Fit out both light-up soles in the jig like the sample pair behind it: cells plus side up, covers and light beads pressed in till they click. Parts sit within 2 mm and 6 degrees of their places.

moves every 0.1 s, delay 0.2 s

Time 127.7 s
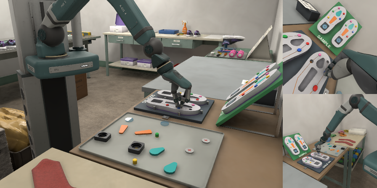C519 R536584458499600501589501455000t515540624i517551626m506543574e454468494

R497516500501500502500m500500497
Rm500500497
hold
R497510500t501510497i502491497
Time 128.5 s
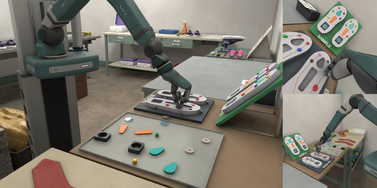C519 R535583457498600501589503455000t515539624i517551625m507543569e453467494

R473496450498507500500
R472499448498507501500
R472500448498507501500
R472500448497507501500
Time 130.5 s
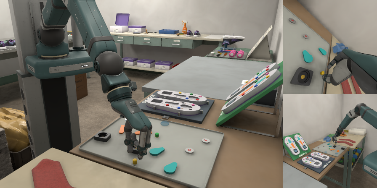C519 R495585381491599491569500427012t515527624i516566626m507544574e438480463

R500511500
R500514500
R500513500
R500507500
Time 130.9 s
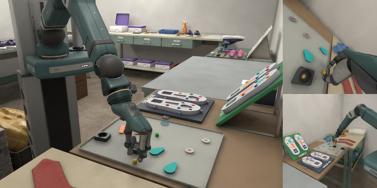C519 R495589381491599491569500427012t515527624i516566626m507544574e438482462

R500503501
hold
hold
Rt500504500i500495500
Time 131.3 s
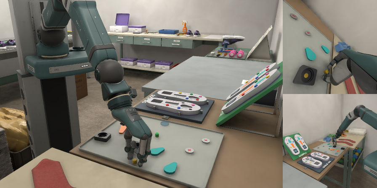C519 R495590381491599491569500427012t515527624i516566626m507544574e439483461

hold
Ri500495500
Rt499503501i500494500
Rt499503500i500494500
Rt500504500i501494500
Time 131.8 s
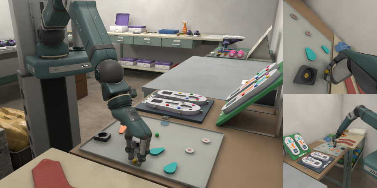C519 R495590381491599491569500427006t516531624i516561626m507544574e439483461

Rt500505500i501495500
Rt501504499i501495498m500500499
Rt501506498i501494497m500500497
hold
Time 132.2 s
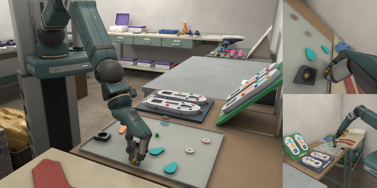C519 R495590381491599491569500427002t515533625i516557627m507544574e439483461

Rm500500497
Rm500500497
hold
R500498500m500500497
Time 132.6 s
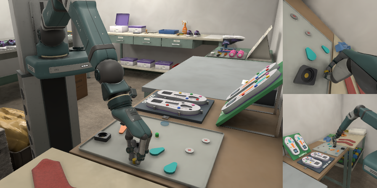C519 R495590381491599491569500427001t515533624i516556625m507544570e439483461

R500488501
R503477505500499500500
R513474518500496500500m500500498
R523478532500494500500
R530488543500492500500
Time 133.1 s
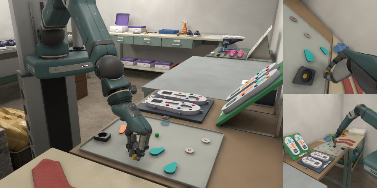C519 R496584382491599491569500428001t515533624i516556625m507544568e438478464

R533495548501491500500
R534500550501490501500
R535500550500490500500
R535500551500489500500
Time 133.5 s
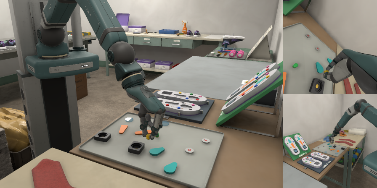C519 R508580400492599490577500436001t515533624i516556625m507544566e442472473

R535500551500489500500
R536500550500489500500
R536500550501490500500
R536500551501490500500
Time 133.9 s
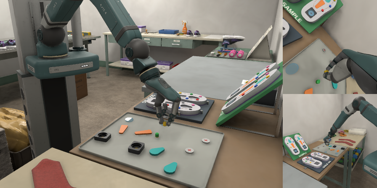C519 R521580420494599489586500449001t515533624i516556625m507544566e448470482

R535500551500489500500
R535500551500489500500
R534501549500490500500
R528503541501492500500
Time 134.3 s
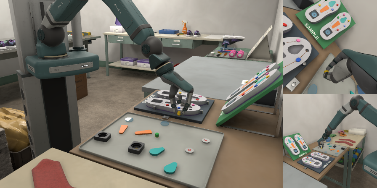C519 R535580440495599488593500463001t515533624i516556625m507544566e454470490

R521505531500494500500
R512503518500497499500
hold
hold
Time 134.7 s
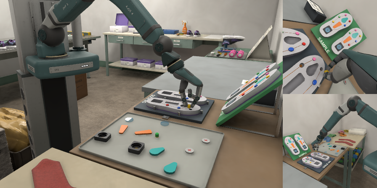C519 R546581455496599488596500473001t515533624i516556625m507544566e458472494

hold
hold
R500502500
R500504500
R500505500
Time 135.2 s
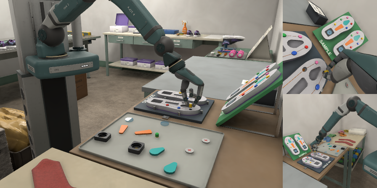C519 R546582456497599488596500473001t515533624i516556625m507544566e458472495

R500504500
R500504500
R500504500
hold
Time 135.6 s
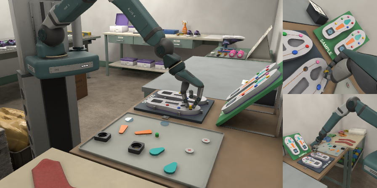C519 R546583456497599488596500473001t515533624i516556625m507544566e459473494

hold
hold
Rt500503499i500498499
Rt500501500i500501500
Rt500498500i500502500
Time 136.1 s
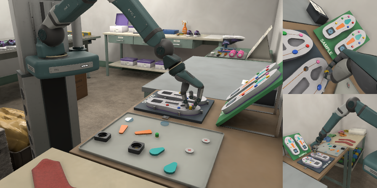C519 R546584456497599488596500473002t515533624i516556625m507544566e459473494

Rt500497500i500503500
hold
hold
hold
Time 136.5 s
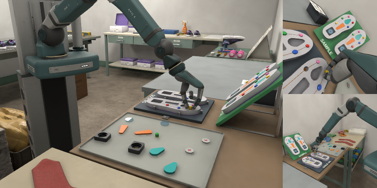C519 R546584456497599488596500473004t515532624i516558625m507544566e459473494

Rt500498500
R500499500
R500496500i499502501
R500494500t501500501i499503501m500500501
Rt500502500m500500502
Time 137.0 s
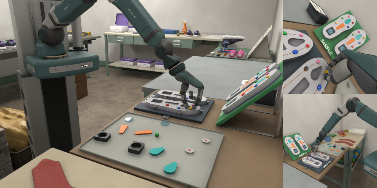C519 R546584456497599488596500473006t515530624i516559625m507544566e459473494

Rm500501504
Rm500501504
Rt500501500
R499500500501501500500t500504500i501493499m499499504
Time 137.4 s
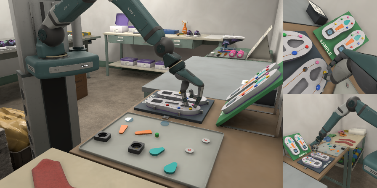C519 R546582456497599488596500473006t515531624i515561626m507544569e458473495

R500500499503504500500
R500500498505507499500t500504500i501494500
R500500497507510499500t500504500i500496500m500500501
R499500497507511499500t500504500i500496500
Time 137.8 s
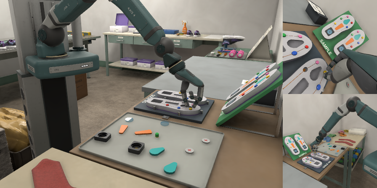C519 R546582456497600491595500470000t515535624i516555625m506543573e458473494

R499500498506509499500t500504500
R499503499504506499500t500504500i500497500
R499508499t500504500
R499512500t500502500
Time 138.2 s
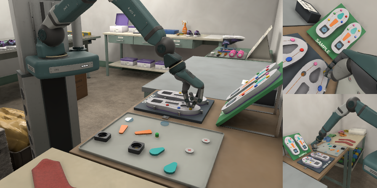C519 R546583455498600500590502457000t515539624i516552626m506544574e459473493

R498515500t501506498i501494498m500500499
R498517500t501510497i501492497m500500497
R498517500t501509497
Rt500506499i500498500m500500497
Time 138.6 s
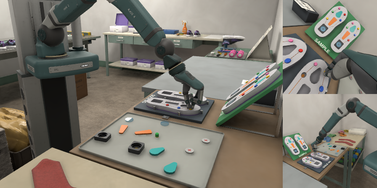C519 R546584455499600501590501456000t515539625i517549625m506544574e459474493

Rm500500499
Rt500507498i500498499
R497511500t500505499i500499500m500500501
R497501499t500499499i499505501m500500502
